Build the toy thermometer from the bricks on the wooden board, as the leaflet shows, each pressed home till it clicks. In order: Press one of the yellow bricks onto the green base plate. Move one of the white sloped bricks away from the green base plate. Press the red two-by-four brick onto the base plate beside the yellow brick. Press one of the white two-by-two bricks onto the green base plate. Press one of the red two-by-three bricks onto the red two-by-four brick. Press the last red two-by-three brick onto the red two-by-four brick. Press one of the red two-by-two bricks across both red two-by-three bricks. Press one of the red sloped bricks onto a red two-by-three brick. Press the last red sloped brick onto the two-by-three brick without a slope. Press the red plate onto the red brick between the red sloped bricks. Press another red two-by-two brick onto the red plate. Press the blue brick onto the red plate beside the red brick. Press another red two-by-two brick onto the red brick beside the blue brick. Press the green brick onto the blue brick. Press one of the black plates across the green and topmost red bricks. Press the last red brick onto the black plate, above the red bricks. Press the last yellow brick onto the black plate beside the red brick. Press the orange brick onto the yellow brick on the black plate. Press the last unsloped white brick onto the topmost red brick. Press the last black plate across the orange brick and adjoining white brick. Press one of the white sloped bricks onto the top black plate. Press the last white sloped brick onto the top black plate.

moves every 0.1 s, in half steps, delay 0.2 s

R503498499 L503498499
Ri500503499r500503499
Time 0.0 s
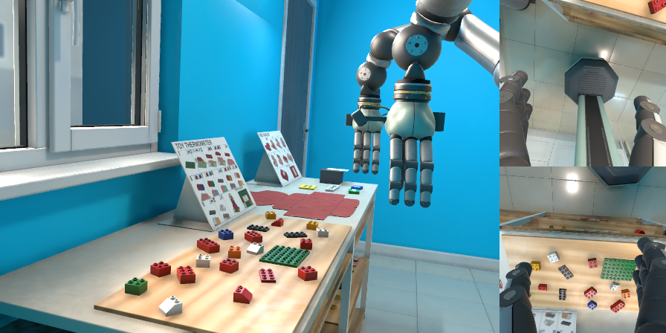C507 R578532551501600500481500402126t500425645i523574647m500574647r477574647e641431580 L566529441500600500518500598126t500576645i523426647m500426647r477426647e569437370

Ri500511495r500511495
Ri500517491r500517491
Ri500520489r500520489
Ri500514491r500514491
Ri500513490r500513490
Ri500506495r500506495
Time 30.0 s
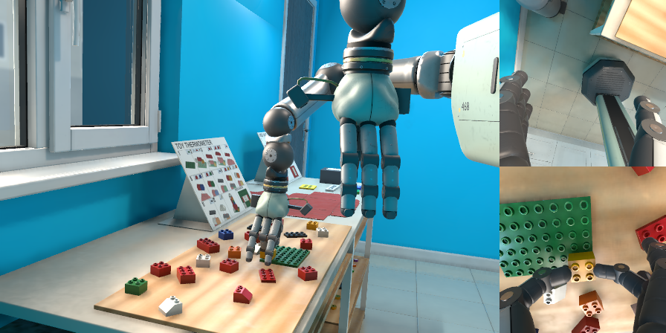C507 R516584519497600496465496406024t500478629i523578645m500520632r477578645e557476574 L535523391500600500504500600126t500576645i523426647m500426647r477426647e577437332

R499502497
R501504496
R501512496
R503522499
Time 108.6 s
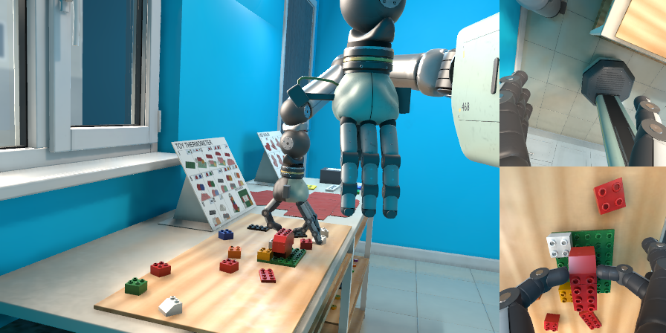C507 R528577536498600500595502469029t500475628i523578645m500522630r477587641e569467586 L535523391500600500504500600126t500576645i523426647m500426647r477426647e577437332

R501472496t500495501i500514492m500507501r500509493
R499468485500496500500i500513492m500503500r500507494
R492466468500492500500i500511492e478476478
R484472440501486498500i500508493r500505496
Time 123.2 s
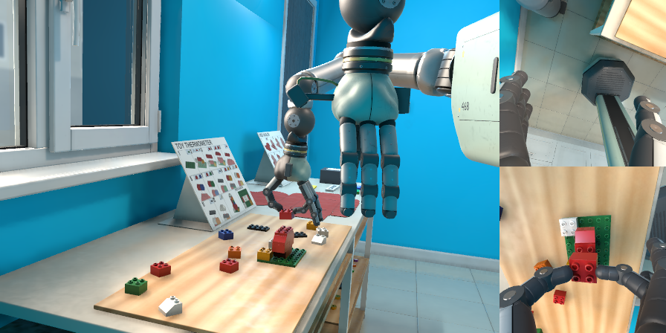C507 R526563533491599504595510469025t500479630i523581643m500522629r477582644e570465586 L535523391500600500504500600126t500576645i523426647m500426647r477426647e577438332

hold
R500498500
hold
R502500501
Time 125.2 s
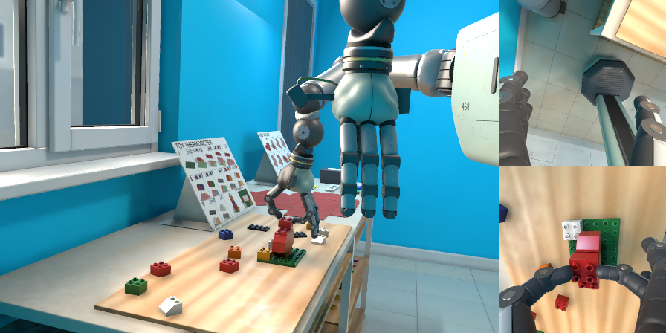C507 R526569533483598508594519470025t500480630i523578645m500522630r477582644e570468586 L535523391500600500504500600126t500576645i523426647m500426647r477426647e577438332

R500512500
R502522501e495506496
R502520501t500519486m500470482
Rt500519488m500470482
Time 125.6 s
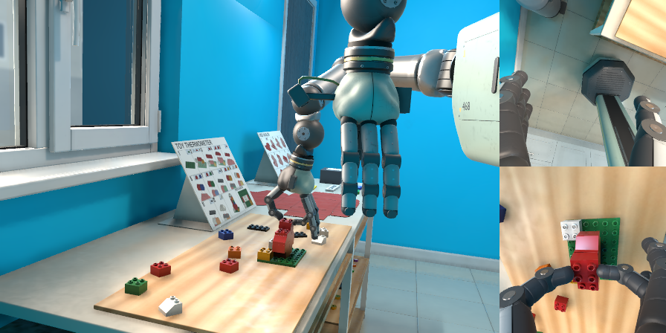C507 R526569533483598508593519470025t500480629i523578645m500523630r477582644e569469586 L535523391500600500504500600126t500576645i523426647m500426647r477426647e577438332

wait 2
R501506503t500511494m500484493
R502498501t500501500m500499501
Rt500500499
Rt500499499m500501500
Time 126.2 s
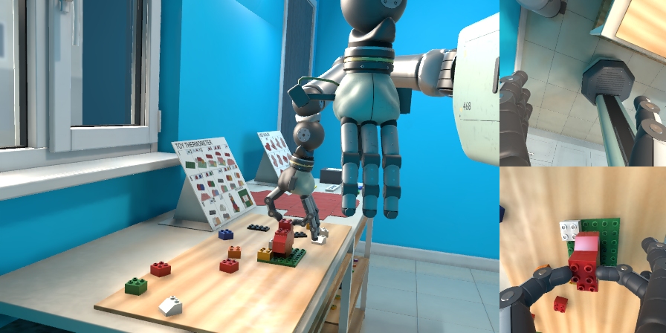C507 R526570533483598508594519470025t500478629i523578645m500521628r477582644e569468586 L535523391500600500504500600126t500576645i523426647m500426647r477426647e577438332

R500498500m500501500
R502496501t500498500i500502499m500502500r500501499
R502492501t500494500i500503499m500506500r500503499
R500486500t500490501i500514493m500511502r500511493
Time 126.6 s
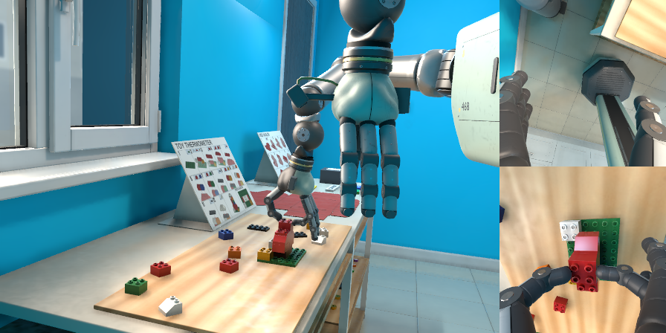C507 R526570533483598508594519470027t500478628i523578645m500522629r477582644e569468586 L535523391500600500504500600126t500576645i523426647m500426647r477426647e577438332

R500478500i500517491m500508501r500512492
R499472502500502500500i500516490m500504501
R489464513498508499500t500498500i500511492m500499500r500507495
R470460526496514499500t500499500r500514489
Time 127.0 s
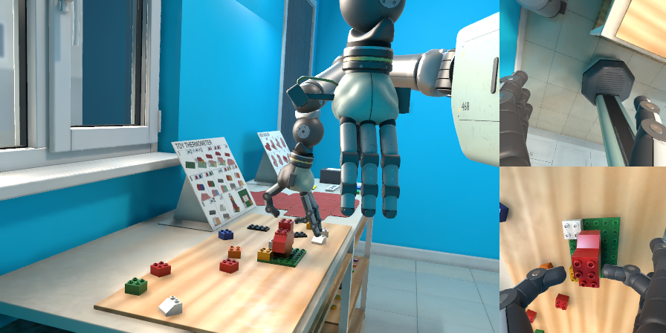C507 R526568533483598508594519470040t500472629i523585642m500529630r477589640e570467586 L535523391500600500504500600126t500576645i523426647m500426647r477426647e577438332

R443468544495522496500
R425482562494530494500i500504497r500508494
R416496569492534493500i500504496r500503497e484494486
R414508569491536495500
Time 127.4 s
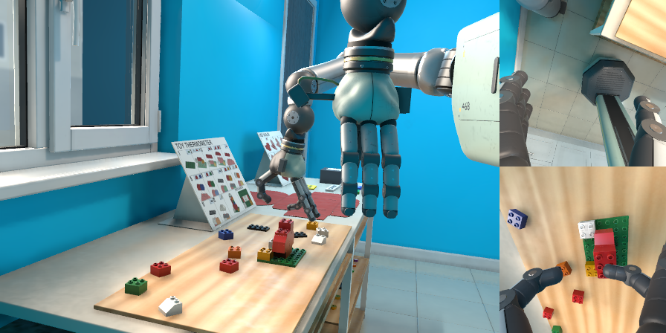C507 R519560538485599507590516460044t500468629i523597634m500530630r477599632e572464587 L535523391500600500504500600126t500576645i523426647m500426647r477426647e577438332

R417518567493536496500i500504497
R422530563494534494500
R431546557494534492500
R441560550496534492500
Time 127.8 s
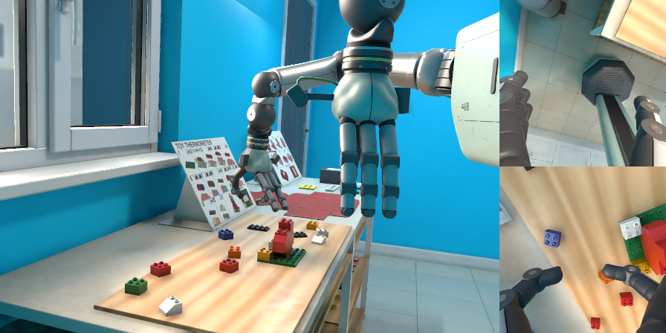C507 R500562553492600504577508436044t500468629i523601630m500530630r477602629e567465584 L535523391500600500504500600126t500576645i523426647m500426647r477426647e577438332

R462560532497526495500
R483548513499516497500
R498524506500508500500
R504506501
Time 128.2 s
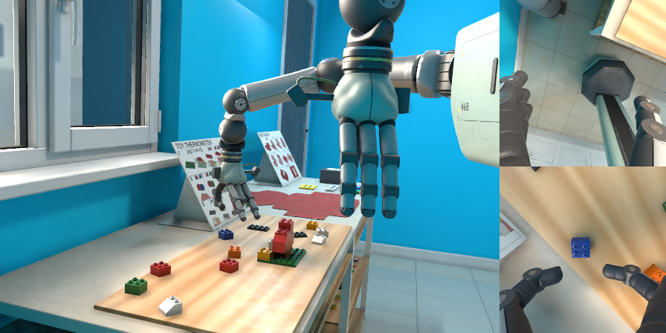C507 R487574563500600500560500420044t500468629i523603629m500530630r477602629e556473573 L535523391500600500504500600126t500576645i523426647m500426647r477426647e577438332

R504498501499500502500
hold
R500502500
R501520498
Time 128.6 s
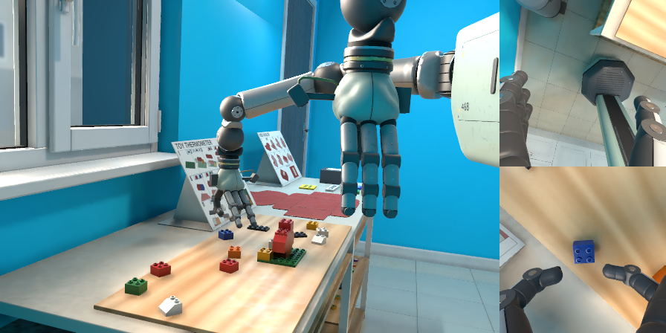C507 R487578564500600500557500418044t500468629i523603629m500530630r477602629e555475571 L535523391500600500504500600126t500576645i523426647m500426647r477426647e577438332

R504538499t500504500m500499500
R504540499t500507500m500495500
R502534501
R502524501m500495500
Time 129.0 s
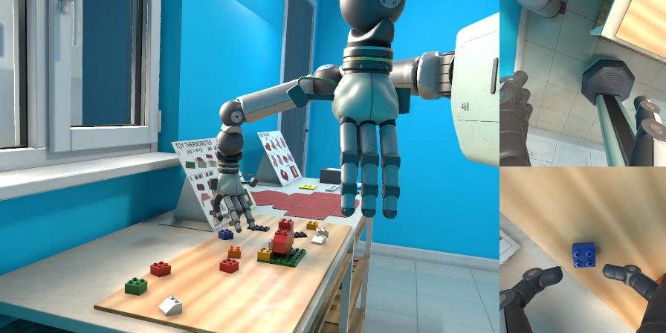C507 R487582564500600500557500418044t500468629i523603629m500530630r477602629e554478570 L535523391500600500504500600126t500576645i523426647m500426647r477426647e577438332

R502514501t500503500m500495501
R503504499t500502500m500495501
Rt500502500m500500501
Rt500503500m500501500
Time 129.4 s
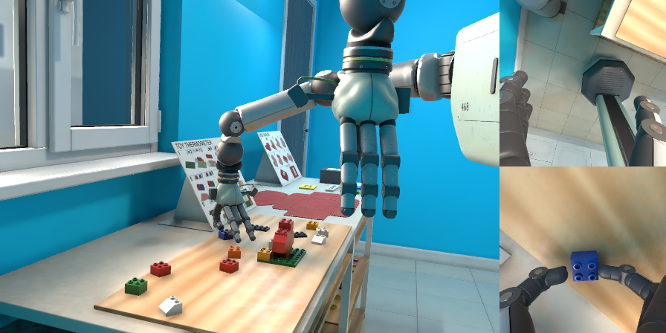C507 R487588564500600500557500418033t500474629i523603629m500525630r477602629e553482569 L535523391500600500504500600126t500576645i523426647m500426647r477426647e577438332

Rt500503500
R502500501t500504500
hold
Rt500503500
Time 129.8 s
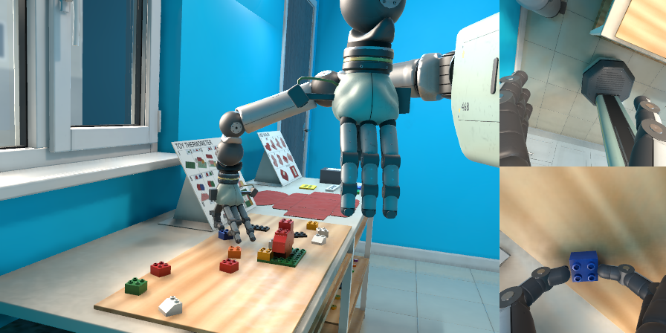C507 R487588564500600500557500418030t500477629i523603629m500525631r477602629e553482569 L535523391500600500504500600126t500576645i523426647m500426647r477426647e577438332

Rt500501498i500499501m500494498
R504494499t500509494i500495504m500482491r500495504
R504488499t500515490i500494505m500472483r500494505
R502478501t500517490i500494505m500472483r500494505
R503470499t500519489i500494505m500471482r500494505
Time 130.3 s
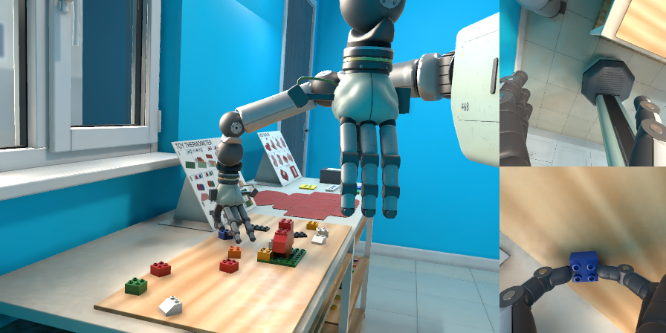C507 R487588564500600500557500418025t500479629i523602630m500522630r477602630e553481569 L535523391500600500504500600126t500576645i523426647m500426647r477426647e577438332

R509458490500496500500t500520487i500494505m500471481r500494505
R518446483500490500500i500493505m500471482r500493505
R531434470500482500500i500493505r500493504e519456525
R544426458500474500500r500493504e525452527
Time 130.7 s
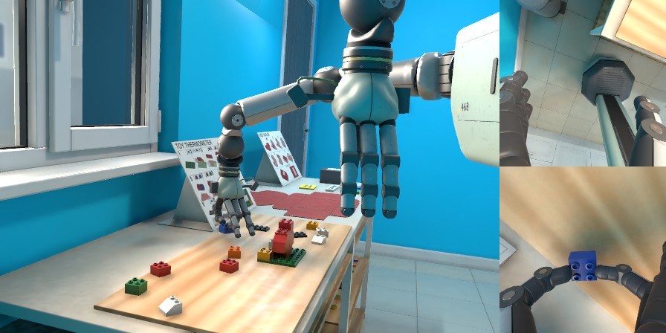C507 R487583564500600500557500418025t500479630i523595635m500521630r477595635e555478571 L535523391500600500504500600126t500576645i523426647m500426647r477426647e577438332

R554428446500470500500i500495503r500493504e525454525
R558438439501470498500i500497502r500493504e520460517
R562452434499470497500r500493504e516458509
R566460429499470497500i500498501e513464506
